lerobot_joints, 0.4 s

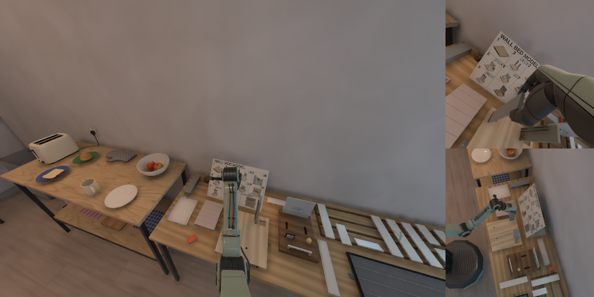R joints -30 29 96 -9 -89 13, 654 315 269, -1 0 -100, 97 25 -1, 26, tips 19 25 149, 20 86 150, 8 54 76, -14 52 67. Torso joints 757. Base. Head 31 33. Camera 106 46 957, 72 43 -55, 51 -86 0
{"j1.pos": -29.9, "j2.pos": 29.1, "j3.pos": 95.9, "j4.pos": -9.1, "j5.pos": -89.4, "j6.pos": 12.6, "grip.pos": 22, "thumb_x.pos": 19.2, "thumb_y.pos": 25.1, "thumb_z.pos": 148.6, "index_x.pos": 19.8, "index_y.pos": 85.7, "index_z.pos": 149.8, "middle_x.pos": 8.1, "middle_y.pos": 54.0, "middle_z.pos": 76.1, "ring_x.pos": -13.6, "ring_y.pos": 51.9, "ring_z.pos": 66.9, "t1.pos": 756.8, "forward.pos": 0.0, "left.pos": 0.0, "turn_left.pos": 0.0, "pan.pos": 31.0, "tilt.pos": 33.1}

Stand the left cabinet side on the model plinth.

{"j1.pos": -29.9, "j2.pos": 29.0, "j3.pos": 95.9, "j4.pos": -9.1, "j5.pos": -89.3, "j6.pos": 12.7, "grip.pos": 9, "thumb_x.pos": 21.7, "thumb_y.pos": 51.2, "thumb_z.pos": 142.5, "index_x.pos": 23.2, "index_y.pos": 61.0, "index_z.pos": 143.8, "middle_x.pos": 8.2, "middle_y.pos": 53.2, "middle_z.pos": 76.6, "ring_x.pos": -13.6, "ring_y.pos": 51.9, "ring_z.pos": 66.8, "t1.pos": 756.9, "forward.pos": 0.1, "left.pos": 0.0, "turn_left.pos": 0.0, "pan.pos": 31.0, "tilt.pos": 33.2}
